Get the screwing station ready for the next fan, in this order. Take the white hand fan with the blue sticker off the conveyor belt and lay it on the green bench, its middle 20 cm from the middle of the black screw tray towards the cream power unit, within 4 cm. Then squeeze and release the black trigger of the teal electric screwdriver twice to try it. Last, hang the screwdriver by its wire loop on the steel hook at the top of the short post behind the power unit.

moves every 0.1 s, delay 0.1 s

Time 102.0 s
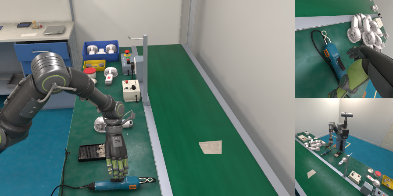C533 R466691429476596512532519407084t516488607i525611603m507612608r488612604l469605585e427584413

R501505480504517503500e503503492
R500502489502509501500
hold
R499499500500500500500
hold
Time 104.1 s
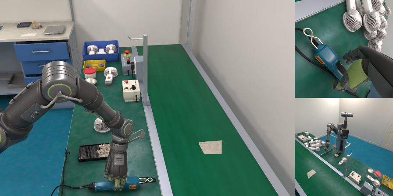C533 R467703421477594524508526404063t517511614i525591612m507588614r488546563l474544558e434591411

R499510501t500502500i500499500m500498500
R499502501500500500500t500509499i500496500m500495499r500500499l501500499
Rt500501500i500498500m500501500r501500500l501500500
R499499500t500507499i500498500m500497500
Rt500501500i500504500m500498500r500500501l500500501
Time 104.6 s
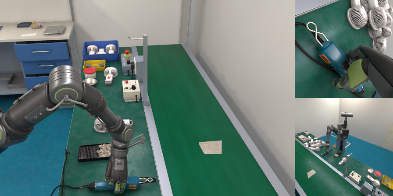C533 R467708422477594524508526404053t517516613i525586613m507585614r488546563l474544557e436594412

Rt500504500i500502500m500495500
Rt500503500i500501500m500495500
Rt500504500i500498500m500495500
Rt500504500m500501500
hold
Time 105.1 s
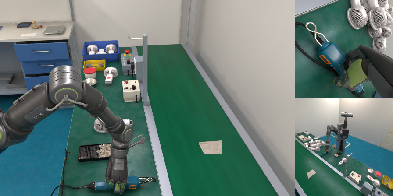C533 R467708421477594524508526404046t517521613i525587613m506580614r488546564l474544558e436594412

Rt500503500i500501500
Rt500503500
hold
Rt499503500
Ri500499500
Rt500502500
Rt500502500
hold
Rt500502500i500501500
Rt500502500i500505499
Rt500502500
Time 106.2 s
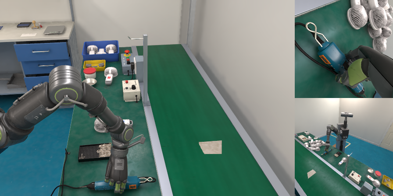C533 R467708421477594524508526404040t516528613i525587613m507582614r488546564l474544558e436594412

Rt500502500i500504499
Rt500502500i500505499
Rt500502500i500506499
Rt500499500
Rt501510497i500498501m500494500r500500499l500500499
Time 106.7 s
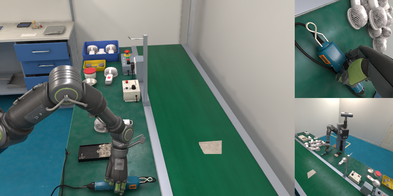C533 R467708421477594524508526404042t516530613i525594611m507582614r488546564l474544558e436594412

Rt503525489i500488502m500486497r500500498l500500498
Rt506539478i499479502m499479494
Rt506538477i499481502m499477493r500500498l501500498
Rt506534479i499486500m499473492r500500498l501500498
R499499500t507533480i499486500m500471491r500500498
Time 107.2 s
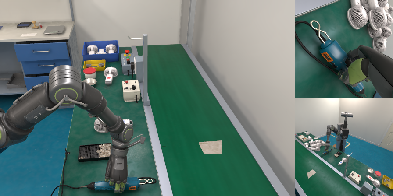C533 R467708422477594524508526404030t516538610i525585613m506582614r488547562l474544556e436594412

R499494500r500500498l500500498
R499488500t507534479i500488500m500472491r500500498l500500498
R499479500e490487498
R499473500r500500498l500500498
R499473500
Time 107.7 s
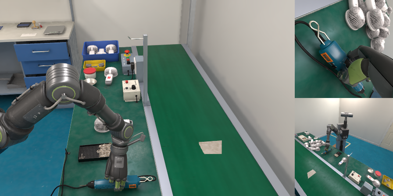C533 R467704421477594524508526404030t516537611i525583613m508582614r488547559l475544553e434591412

R500480500
R500489500r500500498l500500499
hold
R499498501
hold
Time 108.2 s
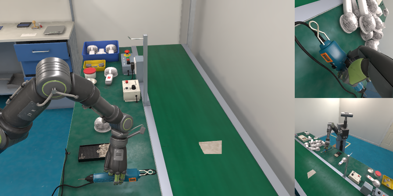C533 R467696421477594524508526404030t516537611i526583613m508582614r488546557l475544552e430586410

hold
hold
Rt508534479r499498505l500501500
Rr498499507
Rr498499507
Rr499499506
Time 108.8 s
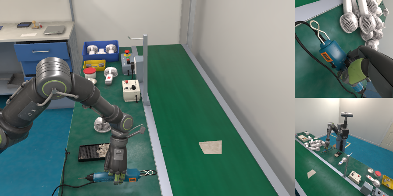C533 R467696422477594524508526404030t517537611i526584613m508582614r487545561l474545552e430586410

Rr500498505
Rr500498505
Rr500498505
Rr500498505
hold
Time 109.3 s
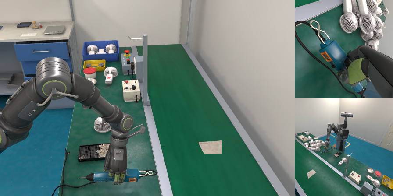C533 R467696422477594524508526404030t518537611i526584613m508582614r486542569l474545552e430586410

hold
Rr501498504
Rr500499505
Rr500499505
Rr500499505
Rr500499505
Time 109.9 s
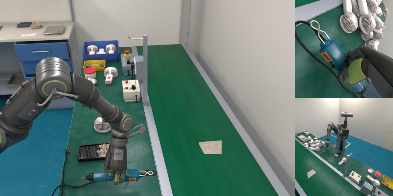C533 R467696422477594524508526404030t518537611i526584613m508582614r486540577l474545552e430586410

Rr501500505
Rr501501506
hold
hold
hold
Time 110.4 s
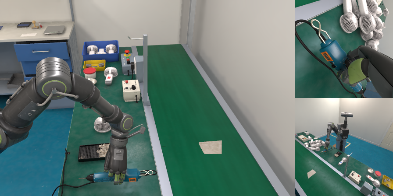C533 R467696422477594524508526404030t518537611i526584613m508582614r488538582l474545552e430586410

hold
Rr500504508
Rr500507510
Rr500510511
Rr500511510
Rr501511509
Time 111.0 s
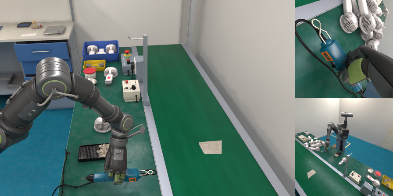C533 R467696422477594524508526404030t518537611i526584613m508582614r488542589l474545552e430586410

Rr501508508
hold
hold
hold
Rr501504505
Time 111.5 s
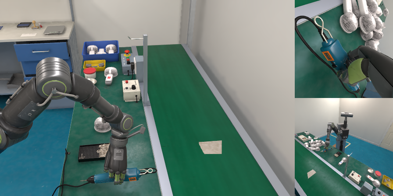C533 R467696422477594524508526404030t518537611i526584613m509582614r487546595l474545552e430586410

Rr501505506
Rr501507506
Rr502510507
Rr502514508
Rr502515508
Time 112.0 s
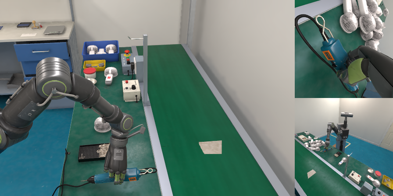C533 R467696422477594524508526404030t519537611i526584613m509582614r488546597l474545552e430586410

hold
hold
hold
Rr500491493
Rr500489489
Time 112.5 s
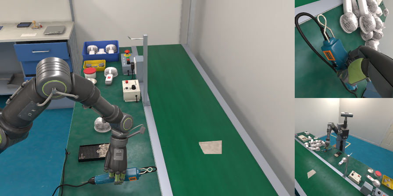C533 R467696422477594524508526404029t519538611i526584613m509582614r488548599l474545552e430586410

hold
Rr501496496
Rm498473491
Rr501500500
Rm498472491r501500499
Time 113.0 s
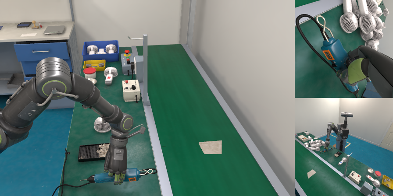C533 R467696422477594524508526404029t519537611i525584613m508581614r489538589l474545552e430586410

hold
hold
Rr499498493
Rr499496491
hold
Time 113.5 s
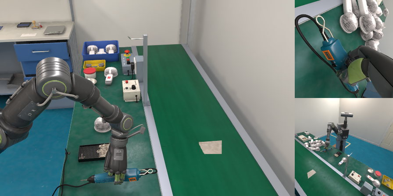C533 R467696422477594524508526404029t519537611i525584613m509581614r489537586l474545552e430586410

hold
hold
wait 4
Rr499506510
hold
Rr499506510
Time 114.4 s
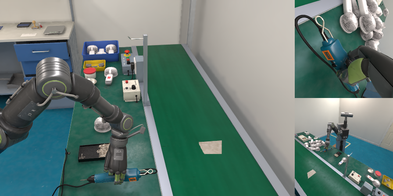C533 R467696422477594524508526404029t519537611i525584613m509581614r488536583l474545552e430586410

Rr500504507
Rr500504507
Rr500506508
Rr500507508
hold
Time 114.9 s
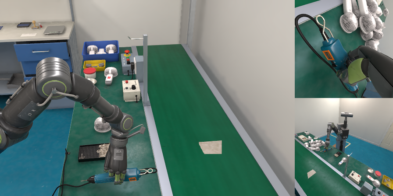C533 R467696422477594524508526404029t519537611i525584613m509582614r487541593l474545552e430586410

hold
Rr500504505
Rr500504505
Rr500504505
Rr501506505
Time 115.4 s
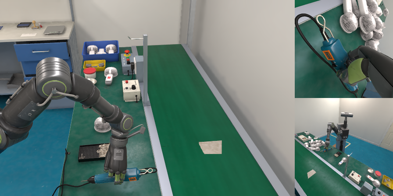C533 R467696422477594524508526404029t519537611i526584613m510582614r488544599l474545552e430586410

Rr501507506
Rr502509506
hold
hold
hold
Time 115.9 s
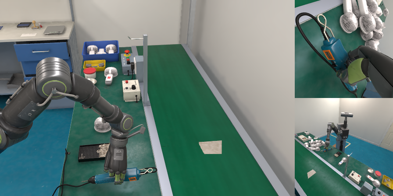C533 R467696422477594524508526404029t520537611i526584613m510582614r488545600l474545552e430586410

Rr500495494
Rr500492492
Rr500493493
Rr501498498
hold
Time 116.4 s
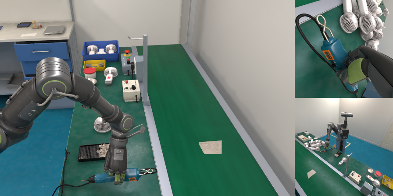C533 R467696422477594524508526404029t520537611i525584613m509581614r488537593l474545552e430586410

Rr501502500
Rr500501500
hold
hold
Rr500497493
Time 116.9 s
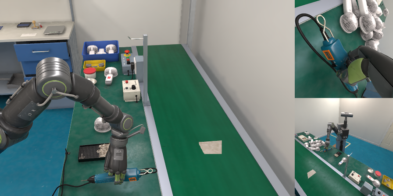C533 R467696422477594524508526404029t520537611i525584613m510581614r489537592l474545552e430586410

Rr500494491
hold
Rr500496495
hold
hold
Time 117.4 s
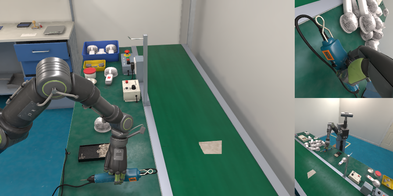C533 R467696422477594524508526404029t520537611i525584613m509581614r489531582l474545552e430586410

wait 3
R503491514500497497500
R507484529500493495500
R509478539501490493500
R509476544501489492500e490493516
R507474546501488492500e489493518
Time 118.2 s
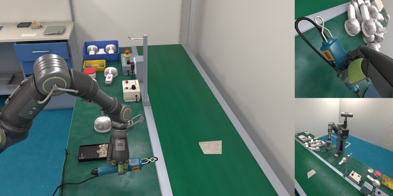C533 R469691432481596522518526405029t519537611i525584613m509581614r489531582l474545552e428585413

R506473547502488491500e488494517
R504473545502488491500e488494515
R502473546502488491500e488495515
R499473546502488492500e488496515
R497472546502488492500
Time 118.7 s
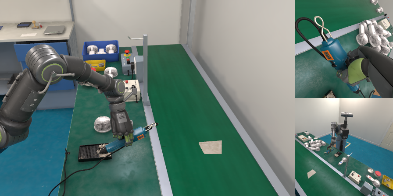C533 R473678456491597522542523412029t519537611i525584613m509581614r489531582l474545552e421581422

R496472545502488491500
R495473544502488491500
R493472545502487491500
R492472545502487491500
R490473544502488492500e485500517
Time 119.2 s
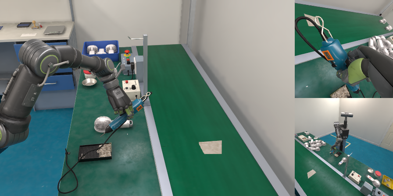C533 R471664481501597524564517425029t519537611i525584613m509581614r489531582l474545552e415580430

R489473544502489492500
R488472544501489491500
R488473543501488491500
R487474544502488492500
R487474543502489492500
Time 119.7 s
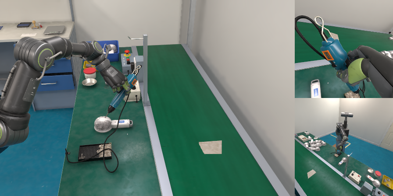C533 R466650505511596527581507441029t519537611i525584613m509581614r489531582l474545552e407582439

R486474543502489492500
R486474544502489492500
R485474544502489492500
R486475542502489492500
R487478537502490493500
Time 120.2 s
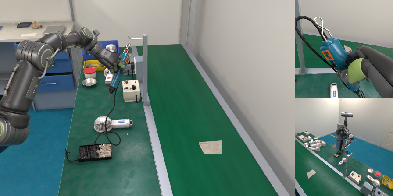C533 R459637529518593532591497459029t519537611i525584613m509581614r489531582l474545552e403588449

R490483529502493495500
R494489516501496497500
hold
R499497499
hold
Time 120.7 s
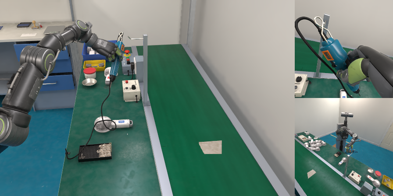C533 R455631542521591535595490469029t519537611i525584613m509581614r489531582l474545552e401595456

R499497499501500500500
hold
hold
R498498498
hold
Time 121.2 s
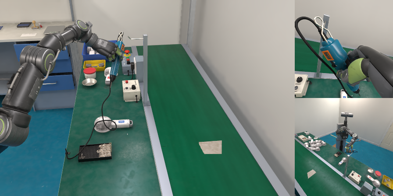C533 R455631542521591536595491469029t519537611i525584613m509581614r489531582l474545552e401595456

R500498499
R505499498
R510500496
R512501497e503502501
R512502498e503505503
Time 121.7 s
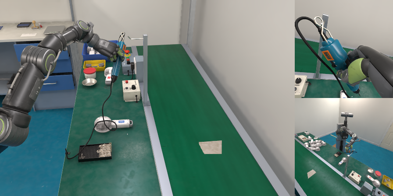C533 R458631541521591536595491469029t519537611i525584613m509581614r489531582l474545552e403595456

R510503500
R508504500
R506503500
R504502500
R504502500
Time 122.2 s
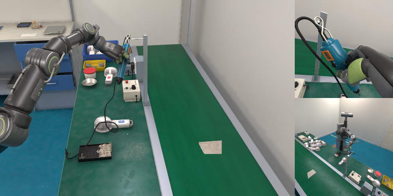C533 R464634542520591536595491469029t519537611i525584613m509581614r489531582l474545552e405597457

R504503501501500499500
R504507504506501498500
R504511508511502496500
R505512511514503495500
R505511513515503495500
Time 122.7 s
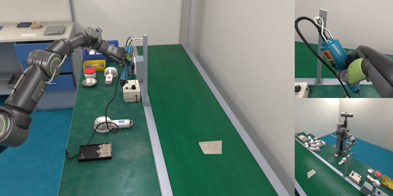C533 R467639545524586545594491466029t519537611i525584613m509581614r489531582l474545552e405599458

R507510514516503495500
R507508515516504495500
R507507514516504495500
R507505515516503495500
R507504515516503495500
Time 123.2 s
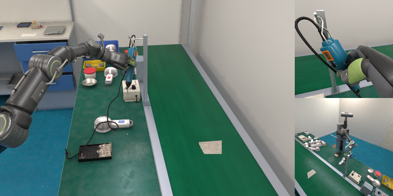C533 R472644553534569564591494459029t519537611i525584613m509581614r489531582l474545552e404604461

R506503515515503496500
R504502513513502496500
R502500509510502497500
R500498504505501498500
hold
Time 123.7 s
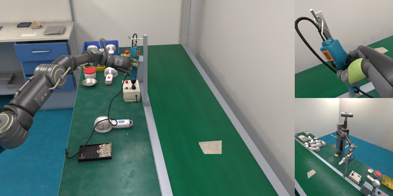C533 R475646561541549577589499454029t519537611i525584613m509581614r489531582l474545552e405616465

hold
hold
R498498499
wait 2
R498498498
hold
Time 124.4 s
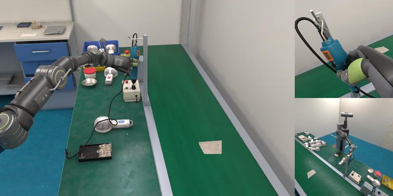C533 R476646561541548577589499454029t519537611i525584613m509581614r489531582l474545552e405617466

R498497499
hold
hold
hold
R498499498
R498501499
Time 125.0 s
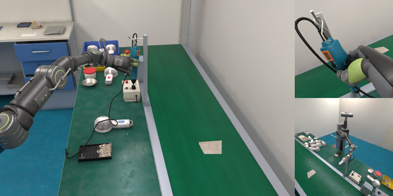C533 R476646561541548577589499454029t519537611i525584613m509582614r489531582l474545552e405617466

R498502499
R499503499
R498503499
R498498499
hold
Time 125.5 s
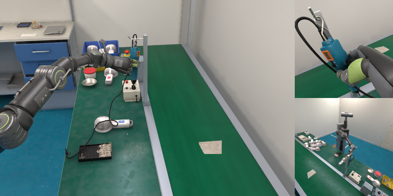C533 R475647561541548578589498454029t519537611i525584613m509582614r489531582l474545552e405617466

hold
R499498499
hold
hold
Rt498499499i500497500m498500500r500508488l499499504
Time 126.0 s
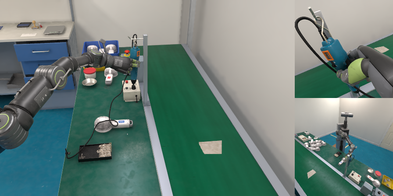C533 R475647561541548577589499454029t519537611i525584613m509581614r489531582l474545552e405617466

Rt496468501i501503500m498506500r499513483
Rt496458499i501510499m498514500r500511485
Rt497454496i501514497m497518499r499509493l500500504
Rt499466493i500509498m499510500
Rt500479494i500504499m500503500
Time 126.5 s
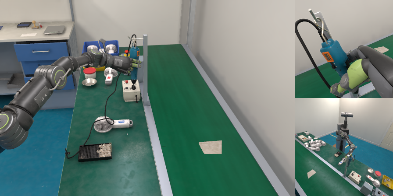C533 R475646561541548577589499454082t515496611i526592612m506596614r488544564l474544557e405617466

R498500496t500491497
R497500489t499500500r500501500
R493498479t500505502
R488498468t500509502
R484498461t500513503e475459484
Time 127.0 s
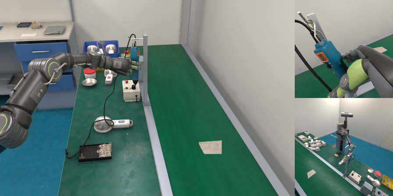C533 R474647555541548578589499454084t516487609i526593612m507596615r488546564l474544558e402609464

R482499459500501500500t500515504e480463481
R482500463e486469480
R485500471t500508502e492477483
R488501481e496485488
R493500491
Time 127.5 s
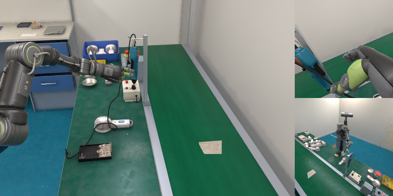C533 R465646536542547578588499453075t516504613i526593612m507596615r488546564l474544558e391589454

hold
hold
hold
hold
hold
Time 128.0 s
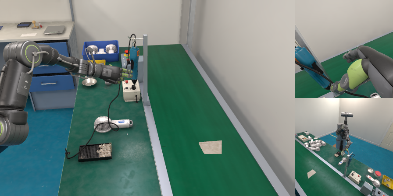C533 R465647535542548577588499453074t516505613i526593612m507596615r488546564l474544558e391589453

hold
hold
hold
hold
hold
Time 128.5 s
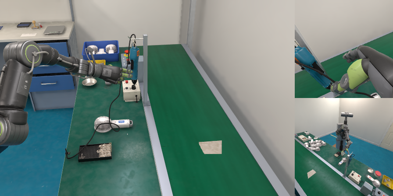C533 R465647535542548577588499453074t516505613i526593612m507596615r488546564l474544558e391589453

hold
hold
hold
hold
hold
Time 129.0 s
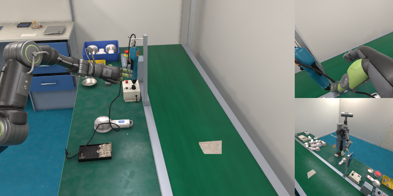C533 R465647535542548577588499453074t516505613i526593612m507596615r488546564l474544558e391589453

hold
hold
hold
hold
hold
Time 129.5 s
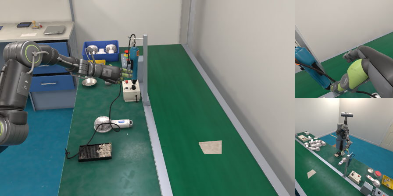C533 R465647535542548577588499453074t516505613i526593612m507596615r488546564l474544558e391589453

hold
hold
hold
hold
hold
